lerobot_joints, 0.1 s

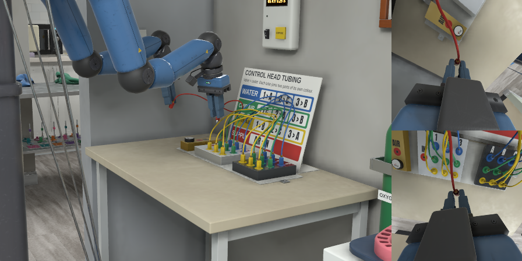R joints -21 16 93 0 -98 0, 543 -39 177, 19 7 -98, 36 -93 0, 14. L joints 14 17 91 13 -107 -78, 540 283 174, 8 -19 -98, -93 -38 0, 14. Torso joints 777. Base. Camera -380 -1514 466, 49 85 -20, 87 -50 1
{"right_j1.pos": -20.9, "right_j2.pos": 16.4, "right_j3.pos": 93.3, "right_j4.pos": 0.0, "right_j5.pos": -97.7, "right_j6.pos": -0.1, "right_grip.pos": 15, "left_j1.pos": 14.0, "left_j2.pos": 17.3, "left_j3.pos": 91.5, "left_j4.pos": 12.5, "left_j5.pos": -106.6, "left_j6.pos": -78.1, "left_grip.pos": 15, "t1.pos": 776.7, "forward.pos": 0.0, "left.pos": 0.0, "turn_left.pos": 0.0}

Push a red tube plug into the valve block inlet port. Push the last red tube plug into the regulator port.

{"right_j1.pos": -26.1, "right_j2.pos": 17.2, "right_j3.pos": 90.3, "right_j4.pos": -3.6, "right_j5.pos": -89.3, "right_j6.pos": 10.3, "right_grip.pos": 0, "left_j1.pos": 13.9, "left_j2.pos": 18.3, "left_j3.pos": 88.5, "left_j4.pos": 18.5, "left_j5.pos": -102.7, "left_j6.pos": -75.1, "left_grip.pos": 0, "t1.pos": 776.7, "forward.pos": 0.1, "left.pos": 0.1, "turn_left.pos": 0.0}
